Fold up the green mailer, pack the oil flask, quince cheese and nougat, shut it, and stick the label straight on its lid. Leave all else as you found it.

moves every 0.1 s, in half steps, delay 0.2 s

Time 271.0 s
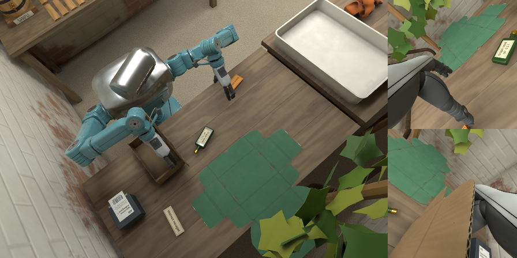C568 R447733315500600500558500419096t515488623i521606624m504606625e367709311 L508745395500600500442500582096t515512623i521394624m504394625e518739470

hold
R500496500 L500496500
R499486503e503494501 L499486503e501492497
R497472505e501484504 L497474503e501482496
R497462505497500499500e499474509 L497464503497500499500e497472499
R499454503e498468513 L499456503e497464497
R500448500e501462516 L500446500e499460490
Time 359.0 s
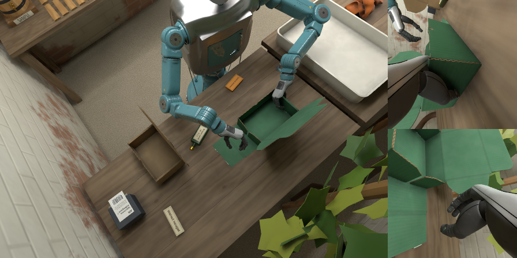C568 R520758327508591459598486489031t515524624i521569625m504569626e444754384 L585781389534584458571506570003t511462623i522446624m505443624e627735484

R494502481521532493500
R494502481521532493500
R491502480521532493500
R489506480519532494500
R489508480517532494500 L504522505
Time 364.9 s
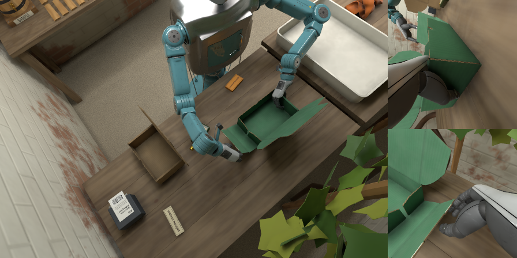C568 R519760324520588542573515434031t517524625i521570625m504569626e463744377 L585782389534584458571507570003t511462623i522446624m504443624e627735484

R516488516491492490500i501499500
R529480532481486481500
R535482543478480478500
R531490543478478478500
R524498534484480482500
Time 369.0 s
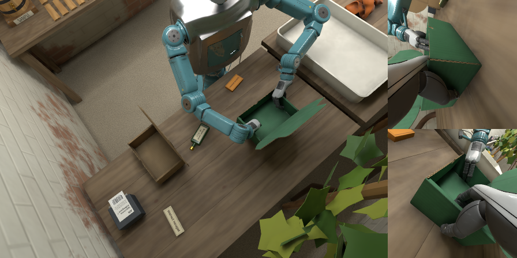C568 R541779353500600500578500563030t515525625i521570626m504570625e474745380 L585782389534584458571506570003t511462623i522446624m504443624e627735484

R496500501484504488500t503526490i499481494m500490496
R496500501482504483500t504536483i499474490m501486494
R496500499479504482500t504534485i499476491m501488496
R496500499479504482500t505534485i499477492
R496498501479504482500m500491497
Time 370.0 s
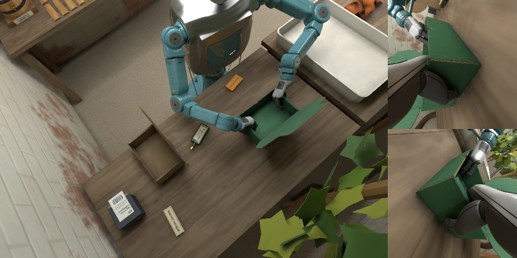C568 R539778351523592470582498558004t515539622i521556623m505558623e457758387 L585782389534584457571507570003t511462623i522446624m504443624e627735485

R498502501487502487500i500482492m500490495
R500502500491502492500
hold
Ri492484493 L503522503
R500502500
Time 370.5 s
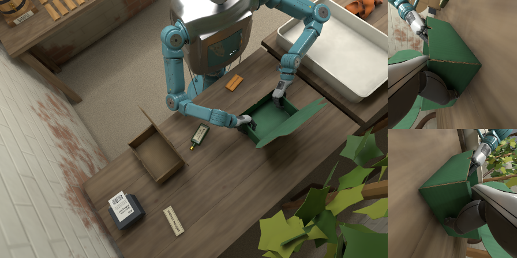C568 R538778351533584458583495556003t517538623i528555623m504558623e450763392 L585782389534584457571507570003t511462623i522446624m504443624e627735484

hold
Ri498482491m501489494
R503506497t504526488i500485493m501490495
R501518497t503523490i501487494m501491495
R501526497t503520491i501489495m500492496
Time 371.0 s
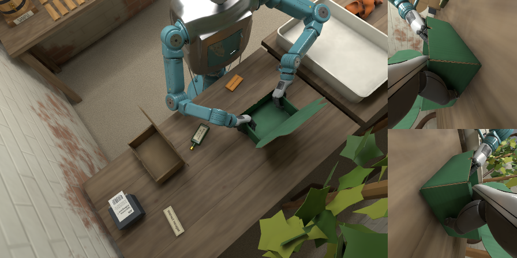C568 R538778352533584458583495556004t515539623i519556624m504558623e450763393 L585782389534584457571507570003t511462623i522446624m504443624e627735485

R501530497t502519492i500490496m500493496
R499532498t502518493i499491497
R499536498t503517494i499492498m501494497
R501536497i500491497m500497500
R501536497
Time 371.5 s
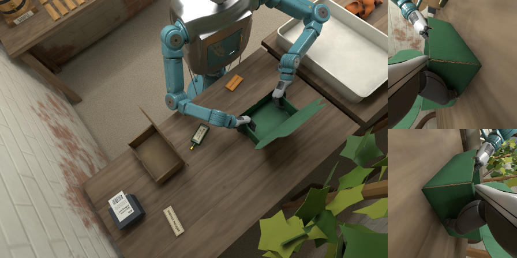C568 R538781351535583457583495556004t513538622i521556624m504558622e449764394 L585782389534584458571506570003t511462623i522446624m504443624e627735484

hold
hold
R501534497501498502500t505516494
hold
hold
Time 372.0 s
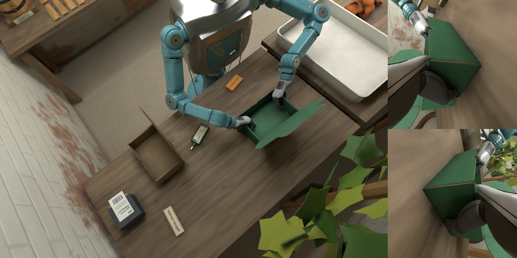C568 R538781351534584457583495555004t512538623i521556624m504558623e449764394 L585782389534584458571506570003t510462623i522446624m504443624e627735484

Ri499492497
R499526498t503508497i499496498m500499499 L503518503t505481493i499511496m500506498
R499516498t501500500i501500500m500499500 L503512503t499500500i500501500m500501500
R501506497t500499500i501501500m500501500 L503506503t500501500i500499500m500499500
R501500497t500498500i501501500m500502500 L505502503t500502500i500499500m500499500
R501496497t500498500i500502500m500503500 L504498501i500498499m500498499
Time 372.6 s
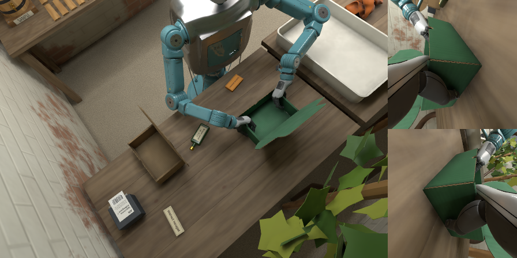C568 R538781352533584458583495556006t512537623i521557624m504559623e449764394 L585782389534584458571506570004t510463624i522445625m504442625e627735484

R499492498t500498500i500502500m500503500 L503496501t500502499i500498499m500498499
R497468499t501490501i499510501m500509501 L503486501t502509500i500490500m500491500
R500428500t502484501i499518500m500514501 L500474500t503511501i500486501m500490501
R494402500502504499500t503480501i499524500m500519501e513472470 L500464500t504509501i499489501
R479400500507512502500t502479501i500521500m500520501e510472472 L500462500i499495501m500497501
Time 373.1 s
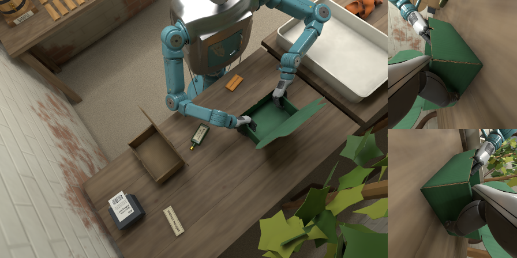C568 R538778351534584458583495556014t512533623i522562625m504563624e450763392 L586780389535584458571506570012t510467623i522440624m504438624e628734485

R462422500511520503500t501480500i500517500m500520500 L500462500501500502500i499500500
R447454498516528503500t501483500i500512500m500515500 L500462500t501501500i500501500
R439480499520532502500i500508500 L500464500
R437496500520534502500 L500464500
R439500499520534502500 L501464502
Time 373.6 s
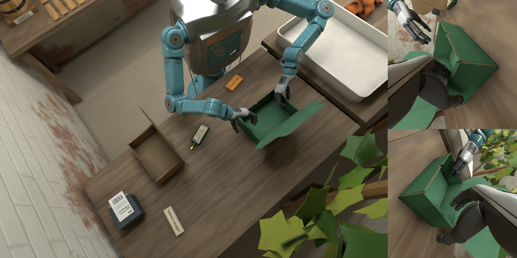C568 R531756351527587460590493544073t515504624i521591625m504592625e449757386 L586770389534584458571506570030t514476624i521430625m504430626e629729484

R436502498518532505500 L503462503
R436502498518532505500 L506464506e508474504
R436502498520534504500 L508466510
R436502498520534504500e469504514 L512470517
R436502498518534505500e471504514 L515474520
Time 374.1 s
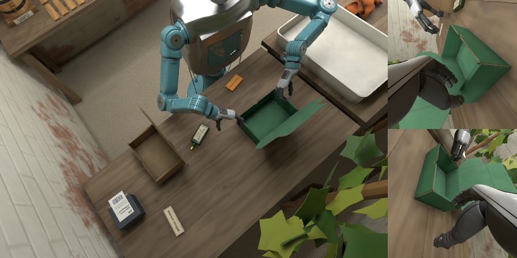C568 R513756351514594470599490513082t515498624i521595625m504595625e438758389 L586760390534584458571506570030t515476624i521431625m504430626e631724484

R438502497518534505500 L518480524
R436502498518532505500 L519484527
R436502498518532503500e458490512 L519488527
R436502498518534503500e445482512 L516492524
R436508498520534504500e449484517 L514494517
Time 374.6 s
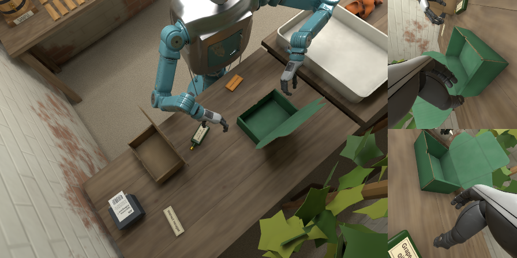C568 R495756351504599484598493480082t515498624i521595625m504595625e429758393 L590753396534584458571506570030t515476624i521431625m504430626e633719491

R436516498520534504500e461494523 L510496511
R449528498514526504500 L508498510
R474538498507512502500 L505498509
R494534500503504501500 L504498505
R500518500
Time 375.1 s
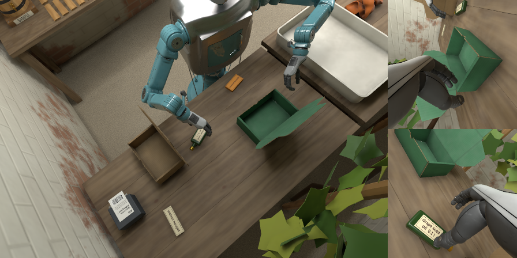C568 R479760352499600500588501452082t515498624i521595625m504595625e418756399 L594751401534584458571506570030t515476624i521431625m504430626e634717497

hold
hold
R499536498
R499570498
R500578500
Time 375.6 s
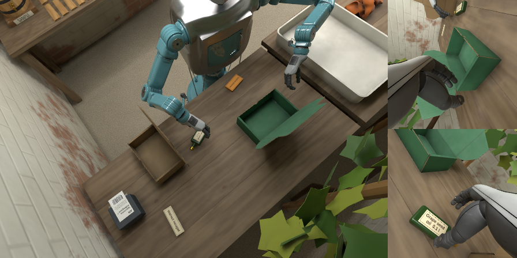C568 R478764352498600501587502450082t515498624i521595625m504595625e417758401 L594751401534584458571506570030t515476624i521431625m504430626e634717498

R500566500
R500548500
R500532500
R500516500e506510511
hold
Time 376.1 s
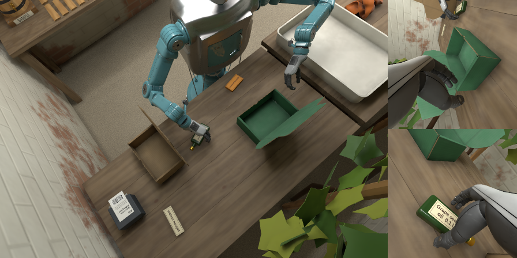C568 R478781351498600501587502450082t515498624i521595625m504595625e416763410 L594751401534584458571506570030t515476624i521431625m504430626e634717498

hold
hold
Rt500504500i500496500m501497500
Rt500506500i500494500m501495500
Ri500494500m500495500
Rt500506500i500494500m500495500
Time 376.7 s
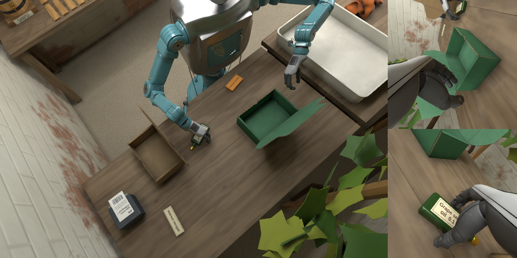C568 R478783351498600501587502450081t515499624i521595625m504595625e417764411 L594751401534584458571506570030t515476624i521431625m504430626e634717498

Rt500505500i500494500m500495500
Rt500505500i500494500m500495500
Rt500505500i500494500m500495500
Rt500505500i500494500m500495500
Rt500505500i500495500m500495500
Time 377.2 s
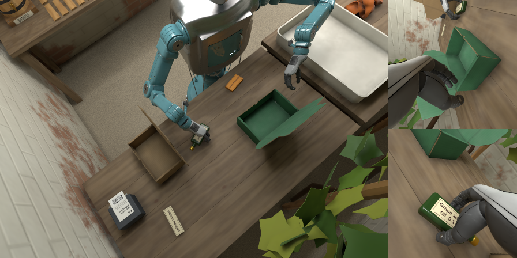C568 R478783351498600501587502450064t515507624i521585625m504587625e417764411 L594751401534584458571506570030t515476624i521431625m504430626e634717498

Rt500504500i500495500m500495500
Rt500499500i500500501m500495500
Rm500495500
Rt500503500i500498500m500499500
Rt500510500i500494499m500499500
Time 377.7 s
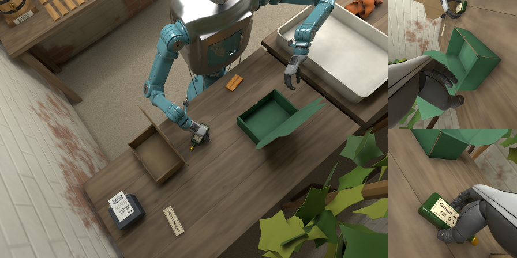C568 R478783351498600501587502450055t515510624i521580626m504579625e417764411 L594751401534584458571506570030t515476624i521431625m504430626e634717498

Rt501517498i500490498m500498499
Rt501518498i500490498m500496499
Ri500489499m500494499
R500492500
R503478501
R509446501500502500500
R523422505500504500500 L501500502
